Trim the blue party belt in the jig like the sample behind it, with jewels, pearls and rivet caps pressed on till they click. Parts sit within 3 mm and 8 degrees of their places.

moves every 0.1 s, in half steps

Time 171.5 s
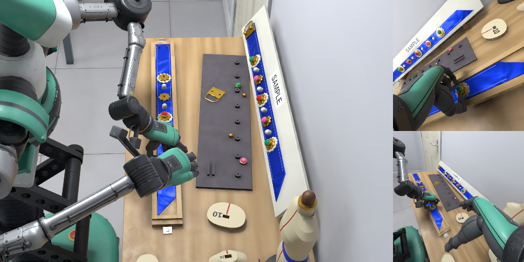C545 R486755469477591535576494564096t515488623i521606624m504606625r487607622l472604602e407726397 L484818535500600500401500487017t517476608i517430608m507457568r490458559l478459553e459749615

hold
Li500500499m500499504r500500503l500500503
Lr500500502l500500502
Lm500500502r500500502
hold
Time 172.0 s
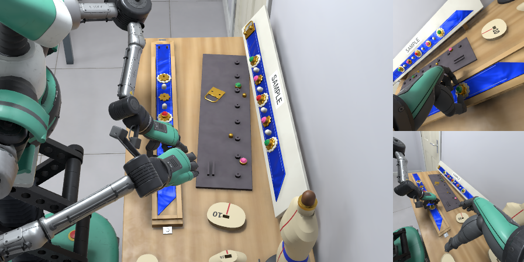C545 R486755469477591535576494564096t515488623i521606624m504606625r487607622l472604602e407726397 L484818535500600500401500487018t517477607i517430607m507457574r490459565l478461558e459749615

L500492500r500500502l501500501e504490499
L500480500r500501501
L511466501500494500500
L530452502500484500500l500500501
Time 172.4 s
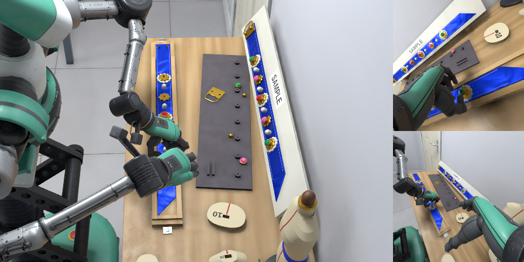C545 R486755469477591535576494564096t515488623i521606624m504606625r487607622l472604602e407727397 L486813535500600500401500484018t517477607i517430607m507457574r490460566l479461559e459747615

L553456504500476500500
L576472506500468500500e516488475
L587488507500464500500e519494465
L587494507500462500500e520500459
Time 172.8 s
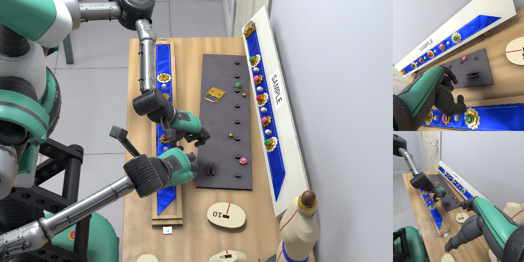C545 R486755469477591535576494564096t515488623i521606624m504606625r487607622l472604602e407727397 L502808536500600500408500461018t517477607i517430607m507457574r490460566l479461560e462744610

L583500506500462500500e517506456
L581500506499462498500e516506452
L581500506501462498500e516506448
L583500506501462498500e516506439
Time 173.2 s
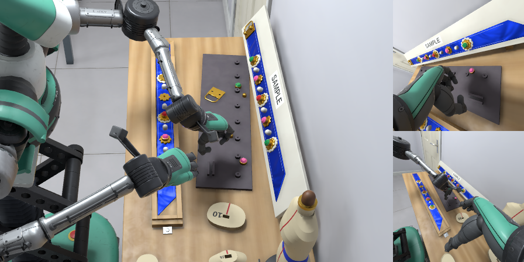C545 R486755469477591535576494564096t515488623i521606624m504606625r487607622l472604602e407727397 L520807537500600501423501437018t517477607i517430607m507457574r490460566l479461560e466746600

L585504507500462500500e515504434
L585508507499466498500e512504426
L571518507501472498500e507508429
L547526503501480498500
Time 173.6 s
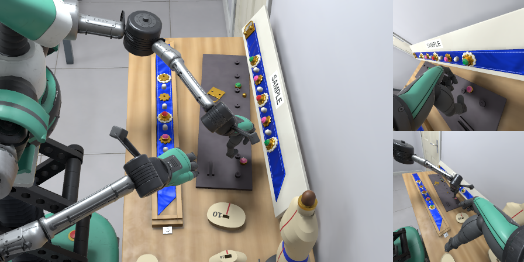C545 R486755469477591535576494564096t515488623i521606624m504606625r487607622l472604602e407726397 L537810538500600501440501420018t517477607i517430607m507457574r490460566l479461560e468747585

L523526502499488498500
L509514502
hold
hold
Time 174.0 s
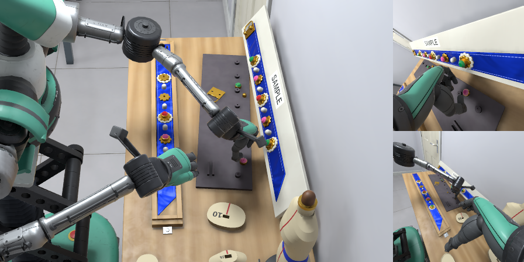C545 R486755469477591535576494564096t515488623i521606624m504606625r487607622l472604602e407726397 L539813538501600500443501418018t517477607i517430607m507457574r490460566l479461560e468748580

hold
L500520500
L500538500
L500540500
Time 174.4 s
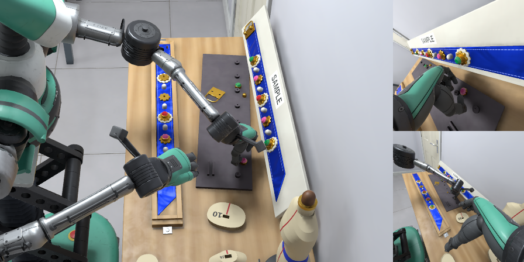C545 R486755469477591535576494564096t515488623i521606624m504606625r487607622l472604602e407726397 L539818538501600501442501418018t517477607i517430607m507457574r490460566l479461560e467750579

L500530500
L498522501
L500516500
hold
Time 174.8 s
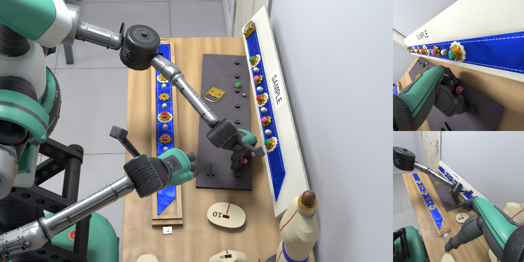C545 R486755469477591535576494564096t515488623i521606624m504606625r487607622l472604602e407726397 L539822538501600500442501418018t517477607i517430607m507457574r490460566l479461560e467753578

L500502500
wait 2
Lt500495500i500505501
hold
Lt501495500i501505500
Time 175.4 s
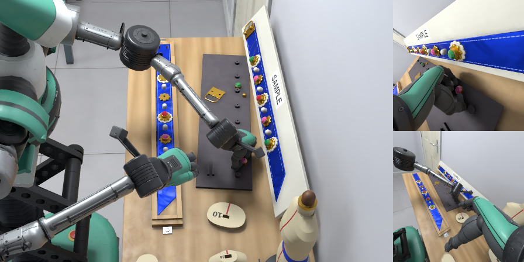C545 R486755469477591535576494564096t515488623i521606624m504606625r487607622l472604602e407726397 L539822538501600500442501418012t517473607i517434608m507457574r490460566l479461560e467753578

Li501506500
Li501505500
Lt500498500i500505500
Lt500501499i500501499
Lt500499498i500503498m500500499r500500499l500500499
